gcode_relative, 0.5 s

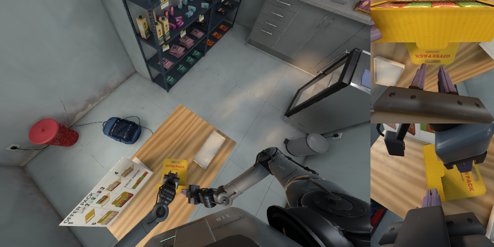R 105 29 121, 23 60 -76, 93 -36 0, 3. L 224 66 116, 39 -16 -91, 51 85 7, 31. Base. Head -17 69. Camera 213 -17 1010, 35 -11 -93, -30 -95 0

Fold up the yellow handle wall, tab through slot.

T1 G91 G1 X0.0 Y0.0 Z0.0 A0.0 B0.0 C0.0 S6.7
T2 G91 G1 X45.5 Y-16.2 Z-18.9 A10.7 B8.6 C-31.6 S21.0
